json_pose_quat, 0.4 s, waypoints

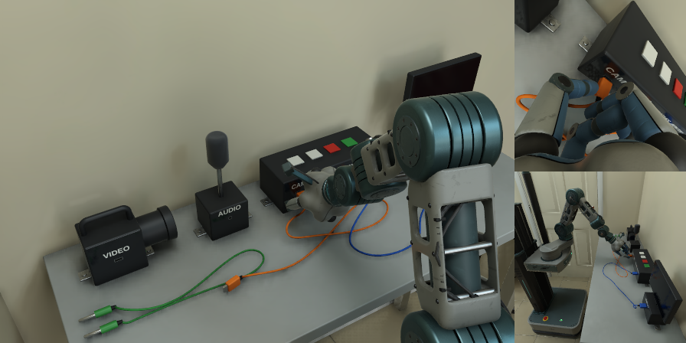R 638 61 54, 72 -6 -69, -5 -100 4, 14, tips 0 -17 156, -15 0 129, 0 17 156, 22 0 97. Base. Camera -98 526 785, 72 -34 -60, -44 -90 -2
{"arm": {"position": [0.638, 0.061, 0.054], "rotation": [0.028, 0.919, -0.017, 0.392], "gripper": 0.014, "thumb": [0.000, -0.017, 0.156], "index": [-0.015, 0.000, 0.129], "middle": [0.000, 0.017, 0.156], "ring": [0.022, 0.000, 0.097]}, "base": [0.000, 0.000, 0.000]}

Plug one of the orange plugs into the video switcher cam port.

{"arm": {"position": [0.653, 0.061, 0.056], "rotation": [0.028, 0.916, -0.018, 0.400], "gripper": 0.000, "thumb": [0.000, 0.007, 0.141], "index": [-0.019, 0.000, 0.126], "middle": [0.000, -0.015, 0.137], "ring": [0.023, 0.000, 0.098]}, "base": [0.000, 0.000, -0.001]}
